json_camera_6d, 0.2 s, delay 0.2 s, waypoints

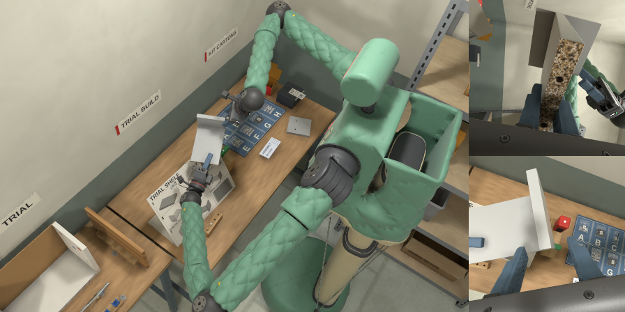R -33 -160 1724, -49 25 84, 15 -92 36, 54. L -102 5 1764, 37 -87 33, 0 -36 -93, 16. Base. Camera 2596, 4 -59 -81
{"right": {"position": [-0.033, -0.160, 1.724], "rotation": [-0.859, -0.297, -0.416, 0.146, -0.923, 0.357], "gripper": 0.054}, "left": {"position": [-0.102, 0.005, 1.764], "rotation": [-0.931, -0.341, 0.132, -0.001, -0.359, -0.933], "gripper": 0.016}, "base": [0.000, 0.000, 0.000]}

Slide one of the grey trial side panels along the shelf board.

{"right": {"position": [-0.033, -0.160, 1.725], "rotation": [-0.859, -0.296, -0.418, 0.144, -0.922, 0.359], "gripper": 0.054}, "left": {"position": [-0.102, 0.004, 1.764], "rotation": [-0.929, -0.348, 0.127, 0.004, -0.351, -0.936], "gripper": 0.000}, "base": [0.000, 0.000, 0.000]}
